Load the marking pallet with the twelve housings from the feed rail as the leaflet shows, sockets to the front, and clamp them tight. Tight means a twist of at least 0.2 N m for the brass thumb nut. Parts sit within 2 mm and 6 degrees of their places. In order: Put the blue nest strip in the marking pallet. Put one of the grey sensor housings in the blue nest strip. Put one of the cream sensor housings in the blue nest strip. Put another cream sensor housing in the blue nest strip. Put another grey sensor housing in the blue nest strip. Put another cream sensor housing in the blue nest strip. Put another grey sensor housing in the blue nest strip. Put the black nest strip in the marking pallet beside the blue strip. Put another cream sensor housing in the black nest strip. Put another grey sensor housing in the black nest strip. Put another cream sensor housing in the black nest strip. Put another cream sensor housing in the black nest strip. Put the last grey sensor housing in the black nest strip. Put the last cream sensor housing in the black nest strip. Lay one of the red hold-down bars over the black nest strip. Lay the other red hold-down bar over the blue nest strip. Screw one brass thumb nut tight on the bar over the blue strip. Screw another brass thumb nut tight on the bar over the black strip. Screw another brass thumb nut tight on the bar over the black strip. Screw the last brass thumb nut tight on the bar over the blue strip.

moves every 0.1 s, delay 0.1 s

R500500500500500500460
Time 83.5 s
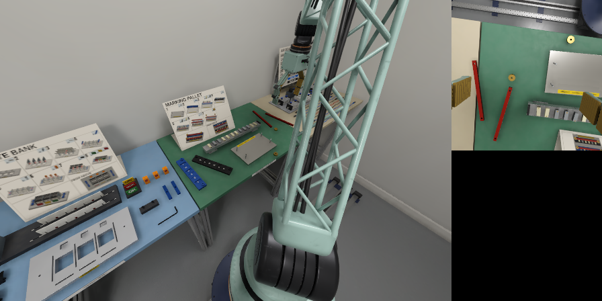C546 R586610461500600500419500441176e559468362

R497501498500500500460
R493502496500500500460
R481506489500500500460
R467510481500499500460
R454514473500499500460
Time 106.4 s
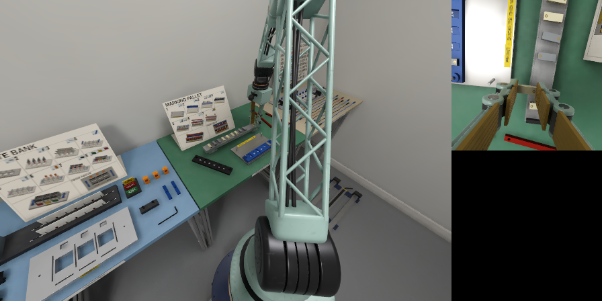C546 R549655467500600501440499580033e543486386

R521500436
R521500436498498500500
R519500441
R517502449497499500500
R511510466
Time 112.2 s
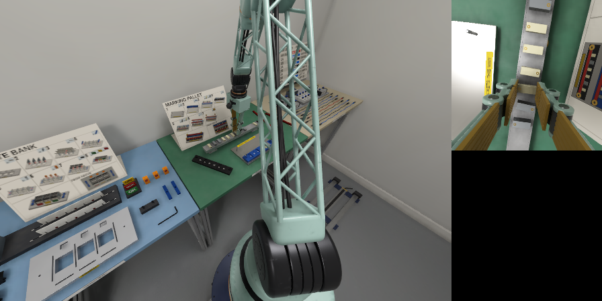C546 R517660455500600500440500580033e524483383

R503485497500491500500
R508493493500480500500
R513499490499471500500
R516500487499465500500
R517499487500462500500
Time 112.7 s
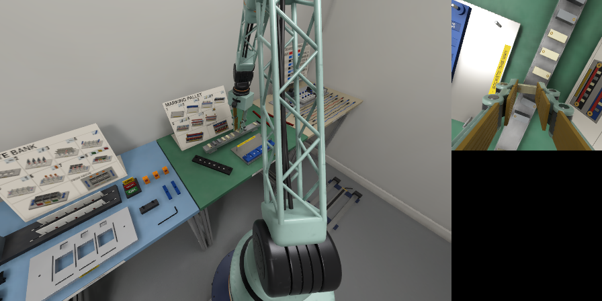C546 R521655452500600500418500557033e526479378

R517500486500461500500
R516500485499460499500
R516500485499460499500
R517500486499460499500
R517500486500460499500
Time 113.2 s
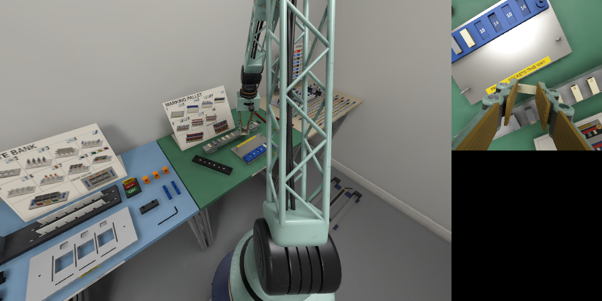C546 R530655445500600500401500489033e532476375

R516500486500460499500
R517500486499461499500
R517500486499461499500
R516500486499460500500
R516499485499460500500
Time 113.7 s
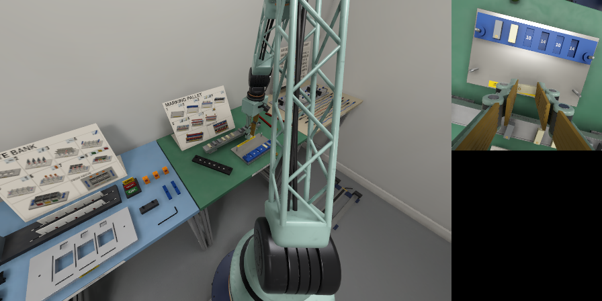C546 R538655437500600500433500426033e537473372

R517500486500461500500
R516500487500462499500
R516500486500462499500
R516500486499462499500
R516500486499462499500
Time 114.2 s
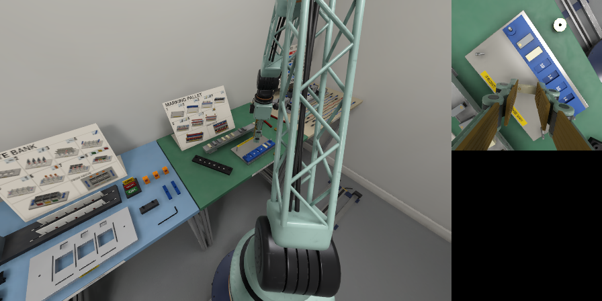C546 R547655430500600501498501400033e542470368

R516500487499462499500
R515501487500463499500
R513505489500470500500
R510510492499478500500
R505518496499488499500
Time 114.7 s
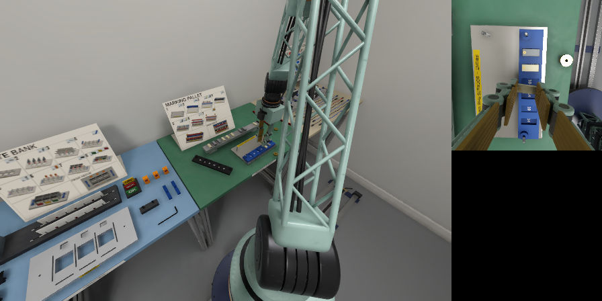C546 R554657424499600501556501417033e547469366

R501522498
R500517500
R500509500
R500503500
hold
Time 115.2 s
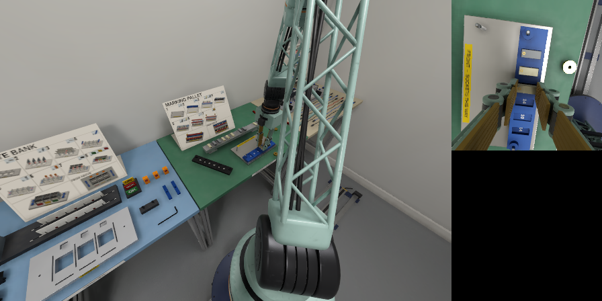C546 R555664423500600500562499421033e548474372

hold
R500500500500499501500
hold
R500502500
R500503500
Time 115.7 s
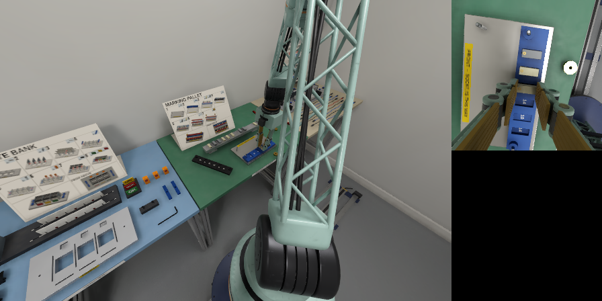C546 R555665423500600500563500422033e549474372

R500505500
R500504500
hold
hold
R500501500
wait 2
R500501500500500500512
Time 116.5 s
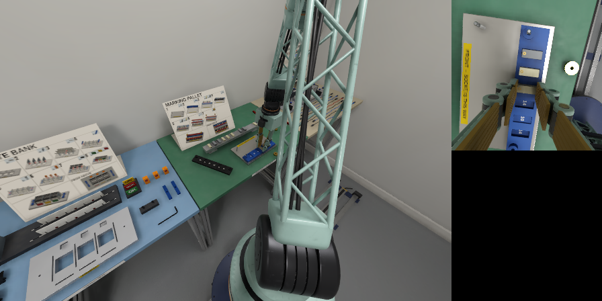C546 R555666423500600500562500422033e549475373

hold
hold
hold
R500497500
R500493500
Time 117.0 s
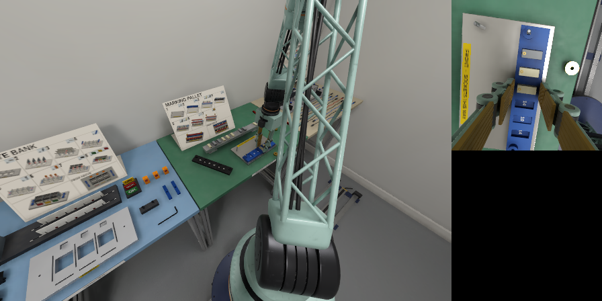C546 R555666423500600500562500422045e549475373

R499485501
R497477503
R490476512500502500500
R479482525500503500500
R468492539499504500500
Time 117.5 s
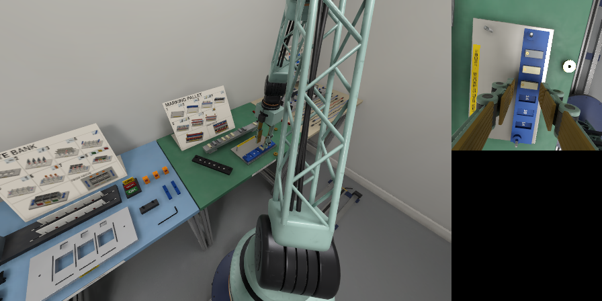C546 R553658425500600501562501421045e547470368

R461498547499504500500
R458501551500505500500
R457501553501505500500
R460501548502505501500
R466502540502504501500
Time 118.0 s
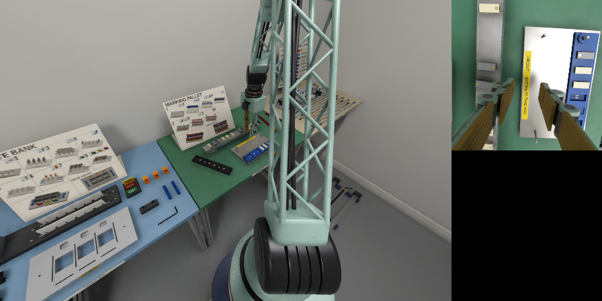C546 R534656448501600498555498417045e534478377

R476506528
R488510515502501502500
R496512506
R500510501
R500508500
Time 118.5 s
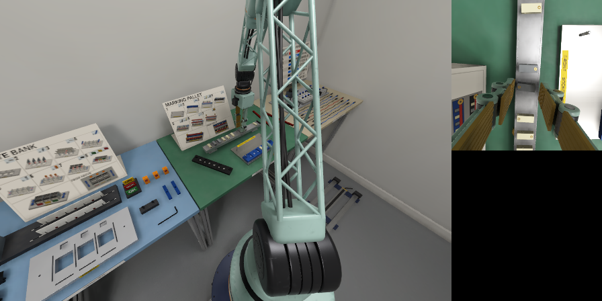C546 R524659461501600499552499414045e528485385

hold
hold
hold
R500500499500500500481
hold
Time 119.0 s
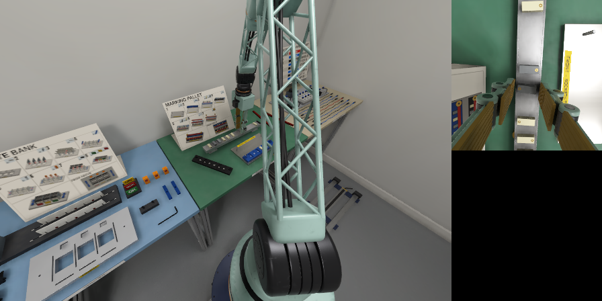C546 R524661461500600500552500414045e529485386

hold
hold
hold
hold
R500499500
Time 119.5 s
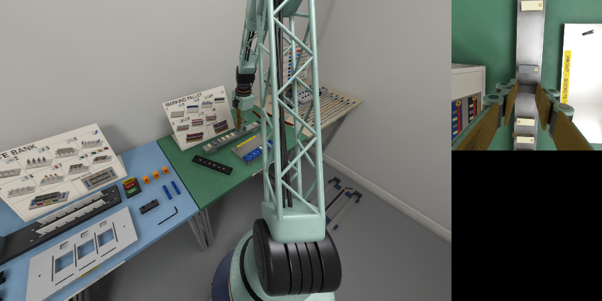C546 R524661461500600500552500414033e529485386

R500495500500500500504
R500490500
R501487499
R503487495
R510492483500499500500
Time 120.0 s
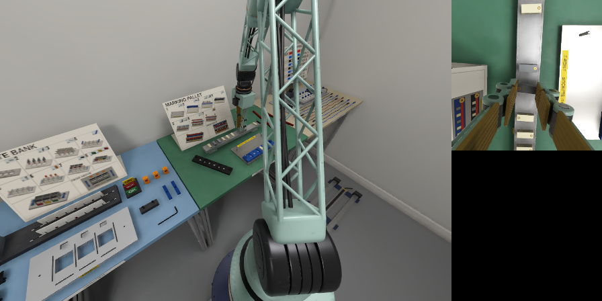C546 R524657460500600500552500414033e529483384

R518496470500497500500
R527500456500496500500
R532500447499495500500
R534499442499495500500
R534499443498495499500
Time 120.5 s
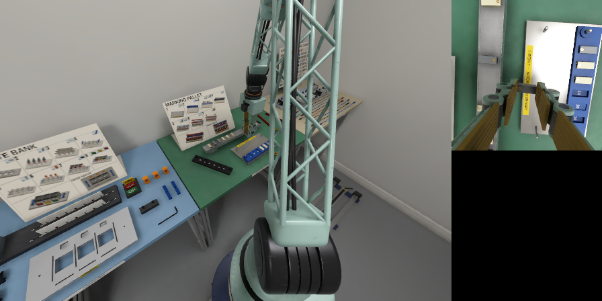C546 R536655441499600502557502418033e535475374

R531500448497496499500
R526503456497496499500
R516510471
R508517486
R502520497
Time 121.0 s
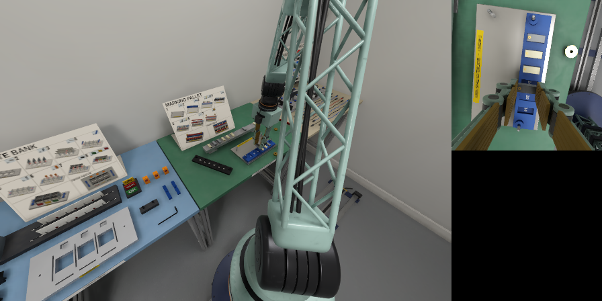C546 R549658419499600502562502422033e544467364

R501517500498499499500
R500510501
hold
hold
hold
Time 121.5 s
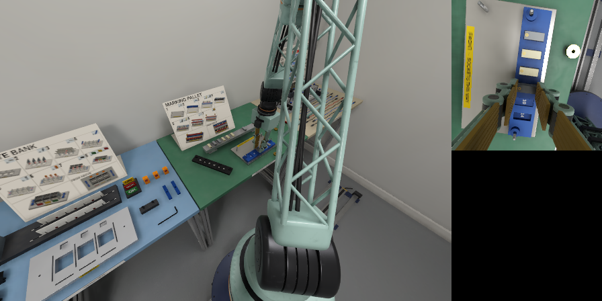C546 R549664418500600500563500422033e545472370

R500501500
R499502499500501500500
R499505499
R500507500
R500506501
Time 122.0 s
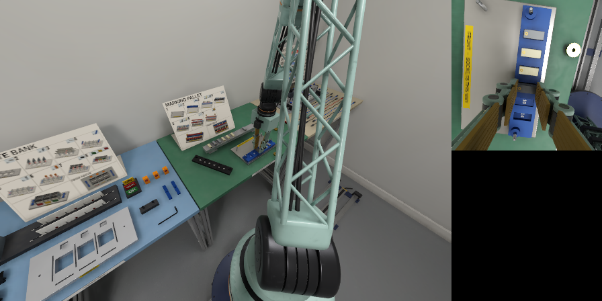C546 R549665418500600500562500422033e545472370

R500503500
R500501500
hold
hold
R500501500500500500512
hold
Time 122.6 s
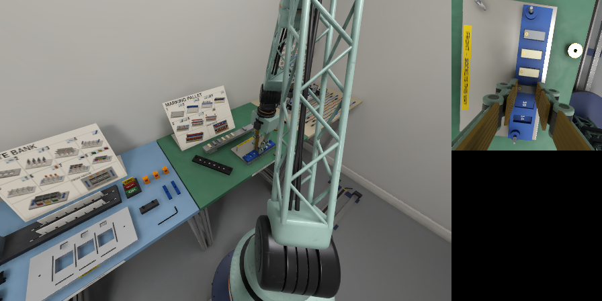C546 R549666418500600500562500422033e545473372

hold
hold
hold
hold
R500497500
R500493500
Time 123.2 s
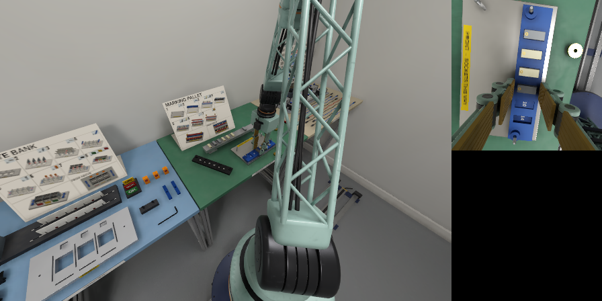C546 R549666418500600500562500422045e545473372

R498485500
R496477502
R485476506
R470483513
R454492519
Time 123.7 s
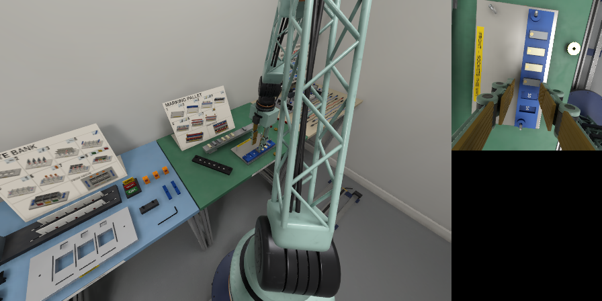C546 R545657420500600501562501421045e542468365

R444498523500501500500
R438500525
R436501526500501501500
R438501525
R440501524501501502500
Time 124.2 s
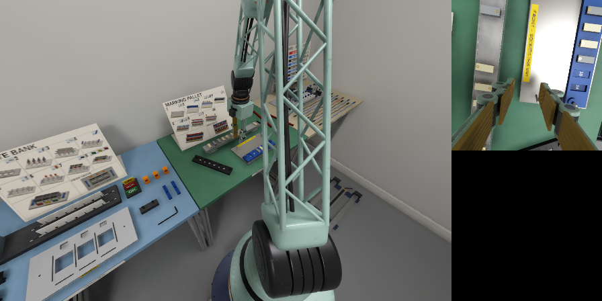C546 R515655432502600499561498421045e524471369

R450503520501501502500
R464504514
R481509508
R492513503
R498514501
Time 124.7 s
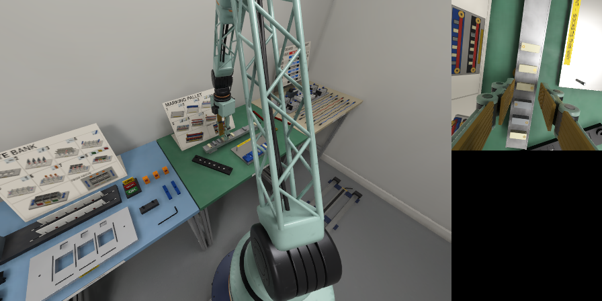C546 R496658440502600500560499420045e511477373

R500511500
R501505500
R501502500
R500500500
hold
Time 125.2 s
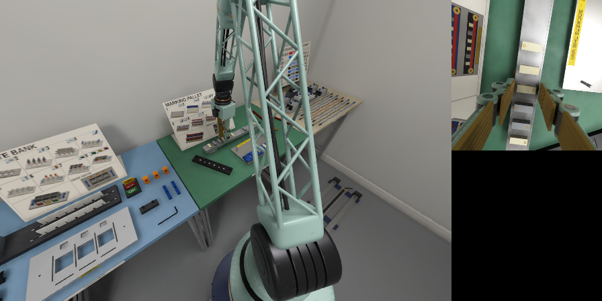C546 R496662440500600500560500420045e511479376

hold
hold
hold
R500500500500500500481
hold
hold
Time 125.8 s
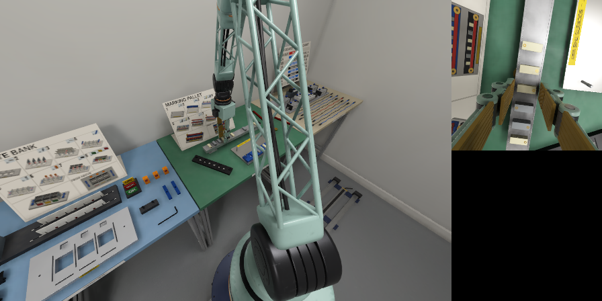C546 R496662440500600500560500420044e511479376

hold
hold
hold
R500497500
R500493500500500500504
R501488500500501500500
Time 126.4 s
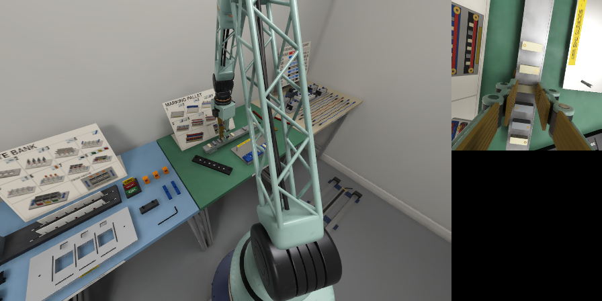C546 R496662440500600500560500420033e511479376

R501484499500502500500
R505486497499509500500
R510492494499520500500
R516498492500531500500
R521500489500539500500
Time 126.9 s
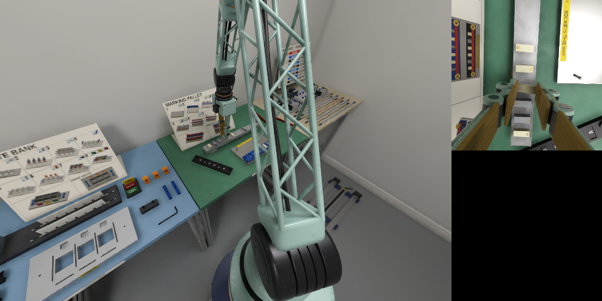C546 R498655438500600500548500412033e513475371

R524500487500543500500
R525500486499544500500
R524500486499545499500
R524500487499545499500
R524501487499545499500
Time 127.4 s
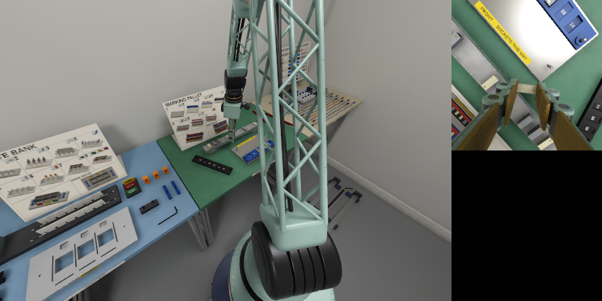C546 R510655432499600501473500404033e520471369

R524500487499545499500
R524499486499546499500
R524499486499546499500
R525500486500545499500
R524501487500545499500
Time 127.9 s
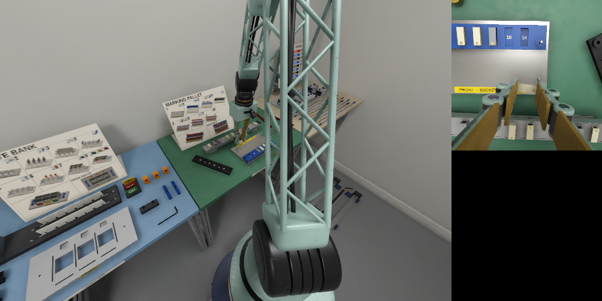C546 R523655425499600500411500455033e528469366

R524500487499546499500
R525500486499546499500
R525500486499547499500
R525500486500546499500
R523500488500543499500
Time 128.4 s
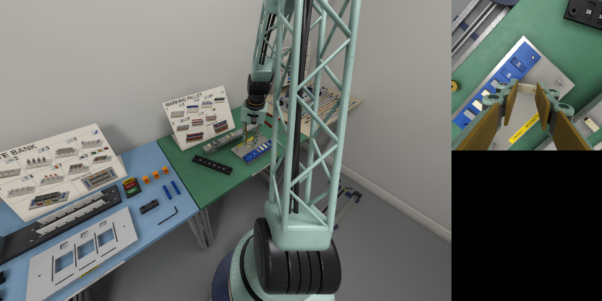C546 R536656418500600500407499536033e536466363

R518506490499533500500
R511512494499521500500
R505519498499510499500
R501520499
R499516500
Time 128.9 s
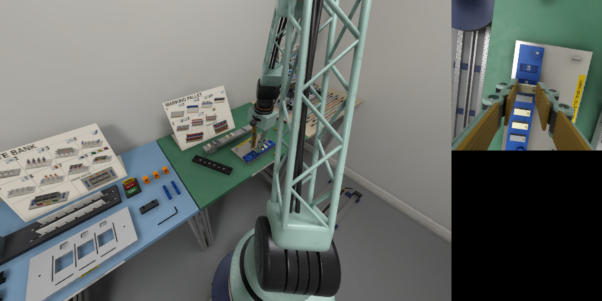C546 R543660414499600500437500578033e541468365

R500508500
R500502499
hold
R500500500500501500500
hold
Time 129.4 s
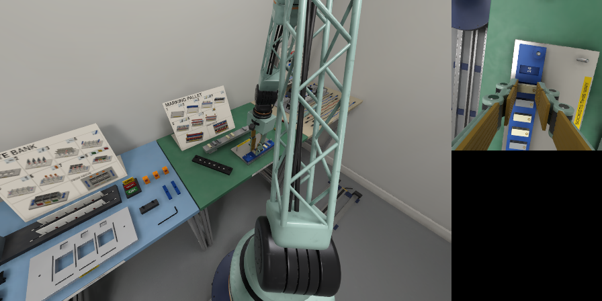C546 R543664414500600500437500578033e541471369

hold
R500501500
R499502499500499500500
R499504499
R500505500
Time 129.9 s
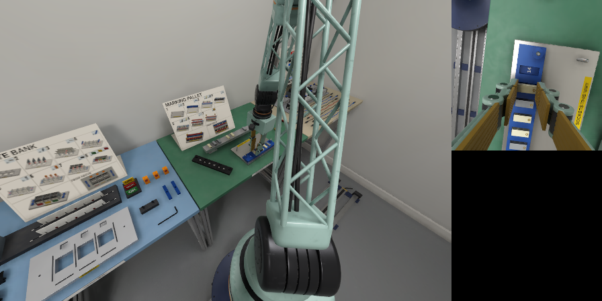C546 R543665414500600500437500578033e541471369

R500504500
R500502500
hold
R500501500
hold
hold
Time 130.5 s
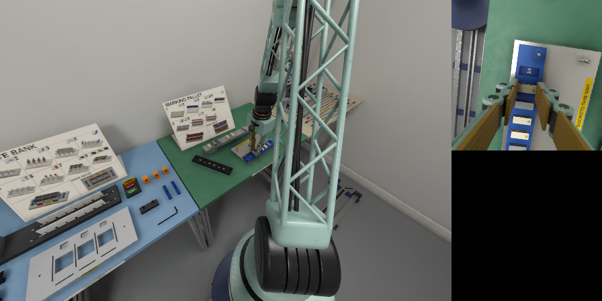C546 R543666414500600500437500578033e541472370

R500501500500500500512
hold
hold
hold
R500497500
R500493500
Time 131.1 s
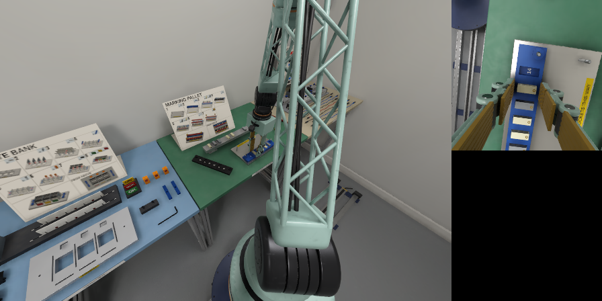C546 R543666414500600500437500578045e541472370

R498485500
R496477501
R485476504
R468483508500501500500
R451493513
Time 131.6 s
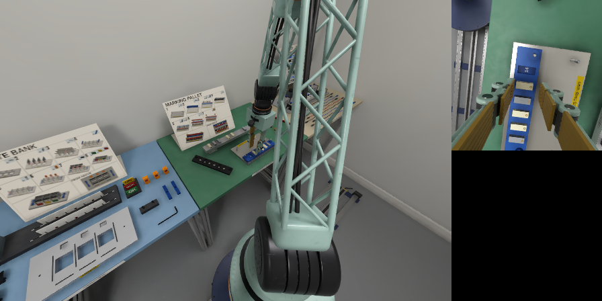C546 R541658414500600500437500578045e538467364

R441497516500501500500
R436499517
R434500517500501502500
R434501517500501502500
R434501517
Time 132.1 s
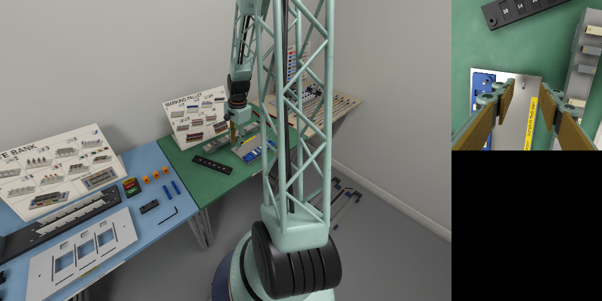C546 R512655422502600500439501579045e520468364

R439502515500501502500
R449502513
R465506510
R481510505501500503500
R494512501
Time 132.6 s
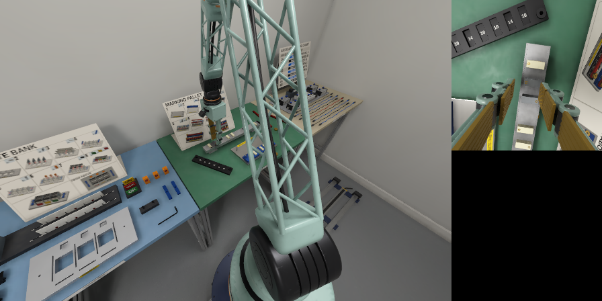C546 R484656429503600499440502580045e503474367

R499511500
R500507500
R500503500
hold
hold
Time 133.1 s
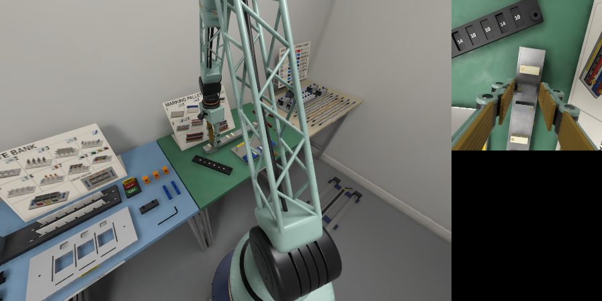C546 R482661429500600500440500580045e502476370

R500500500500500500481
hold
hold
hold
hold
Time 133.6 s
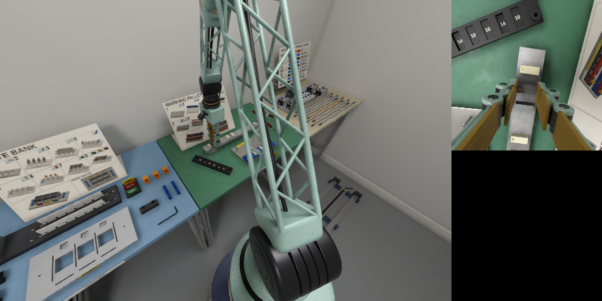C546 R482661429500600500440500580033e502476370

hold
hold
R500495500500500500504
R500490500
R501486499500499500500
R503488499500496500500
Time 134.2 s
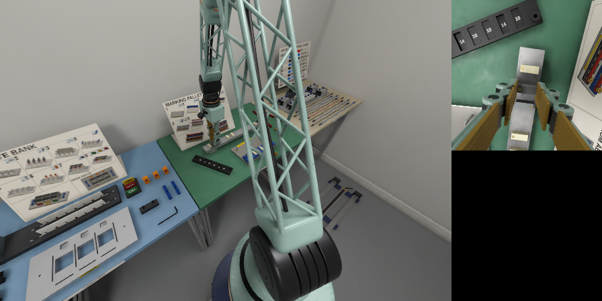C546 R482658429500600500440500580033e502475369

R508492497499486500500
R515497495499476500500
R520500493500468500500
R522500492500464500500
R523500491500462500500
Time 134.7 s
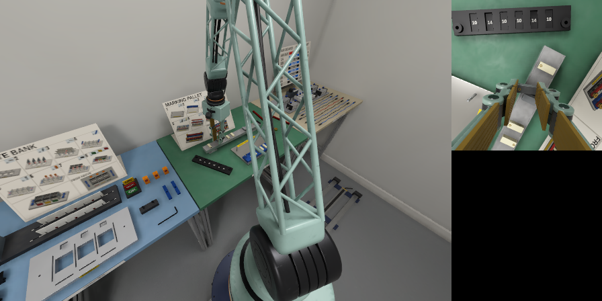C546 R489655427499600500414499552033e506472366

R523500491500462499500
R523500491500462499500
R523499491500462499500
R523500491499462499500
R523500491499462499500
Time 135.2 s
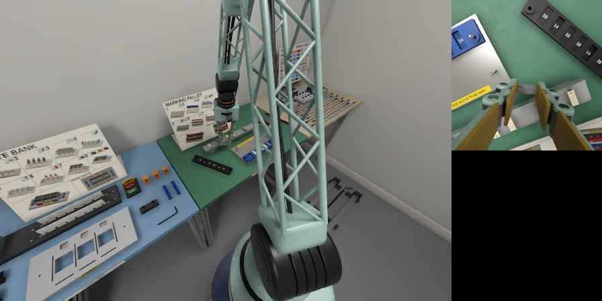C546 R501655422499600501401499485033e514469364

R523500492500462499500
R524500491500462499500
R523500491500462499500
R523500491500461498500
R523500491500461498500
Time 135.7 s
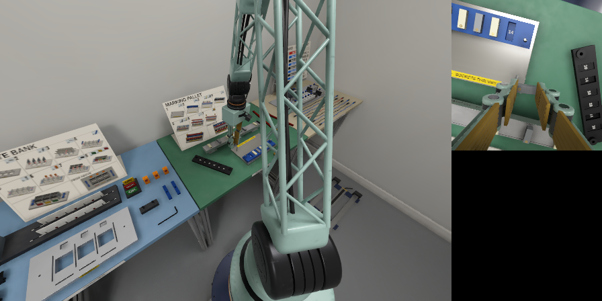C546 R513655418499600500434499425033e521467362

R523500492500462499500
R523500491500462499500
R523500491500462499500
R523500491500462499500
R523500492499463499500
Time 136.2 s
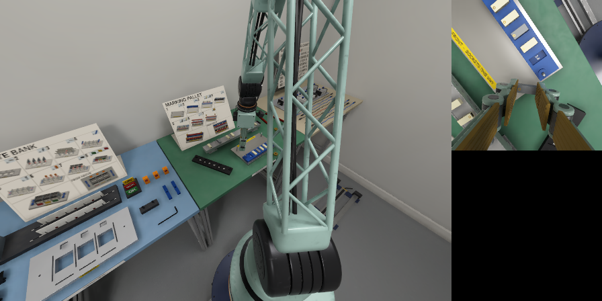C546 R524655414499600501491501400033e528465361

R523500491499463499500
R522500492500464499500
R518504493500469499500
R514508494500477499500
R508515497500487499500
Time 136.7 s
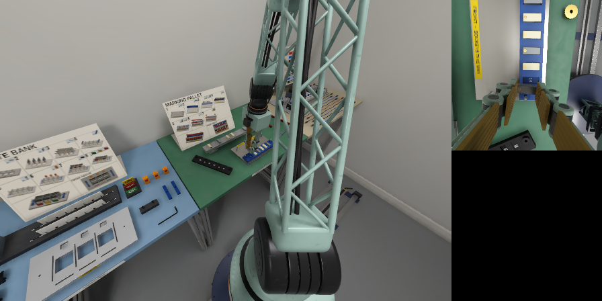C546 R536656409499600500556501417033e536464360

R503520499500495499500
R500517500
R500509500
hold
R500501500
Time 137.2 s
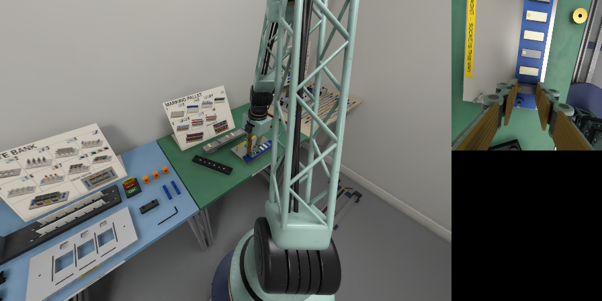C546 R537663409500600500562500422033e537469366

hold
hold
R500501501
R500503501
R500505501500501500500
R501507500
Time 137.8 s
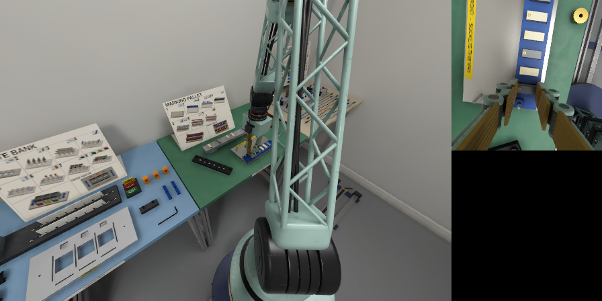C546 R537664409500600500562500422033e537469367

R500506500
R500504500
hold
hold
R500500500
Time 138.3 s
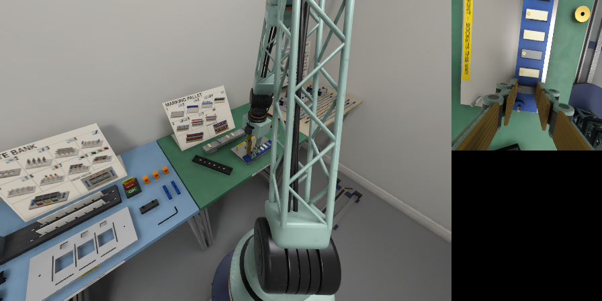C546 R537666409500600500562500421033e537470369

hold
hold
hold
R500500500500500500512
hold
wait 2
